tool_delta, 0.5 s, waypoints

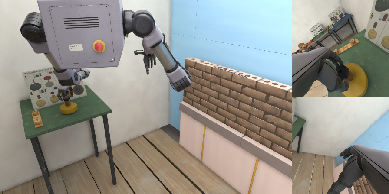R -6 448 1335, 1 100 4, -2 -4 100, 96, tips 15 -12 123, 26 105 124, 5 106 125, -16 106 122, -40 102 103. L -598 639 1347, 0 100 1, 76 -1 65, 57, tips 15 -11 124, 24 -82 125, 5 -83 125, -11 -40 66, -27 -38 60. Base. Camera 1607, -2 44 90, 100 4 0

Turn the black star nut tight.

R500500500500500500500 L500499498501500457485t500492500i500509500m500509500r500500499l500500500 B500500500
